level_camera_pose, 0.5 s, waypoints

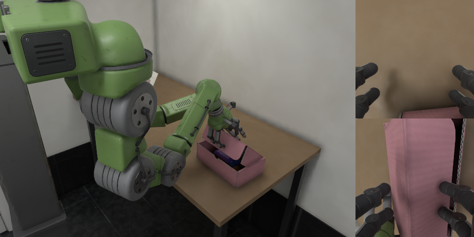R 194 599 931, 37 89 26, -73 45 -52, 61, tips 18 -38 147, 18 39 147, -18 39 146, -18 -37 147. L 258 692 1105, 52 82 24, 50 -7 -86, 94, tips 18 55 147, 18 -55 146, -18 -55 147, -18 55 147. Base. Camera 1541, 0 49 87, 100 0 0
R548650483537589526427545448061t500500500i500500500m500500500r500500500 L564673526552582524550493414094t500500500i500500500m500500500r500500500 B500500500

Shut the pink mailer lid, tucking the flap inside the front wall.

R549659483535590525426543447060i500499499m500499500 L565673526552582524550493414095r500501500
